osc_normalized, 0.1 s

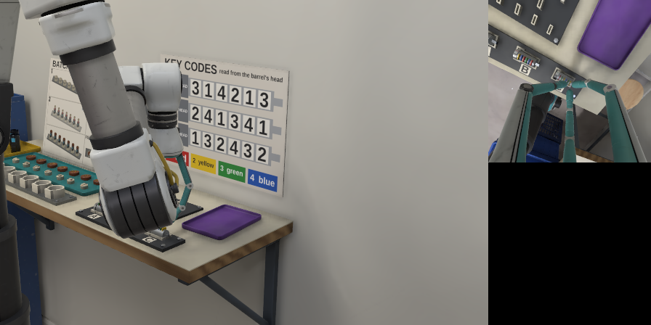R 367 -81 50, 0 0 -100, -8 -100 0, 12, tips 0 -13 200, 10 6 199, -10 6 199. Camera -488 -880 524, 79 55 -28, 58 -82 3

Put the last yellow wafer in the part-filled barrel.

[-0.029, 0.043, 0.051, 0.000, 0.000, 0.000, 0.55, 0.000, -0.025, 0.000, 0.024, 0.012, 0.001, -0.023, 0.014, 0.003]
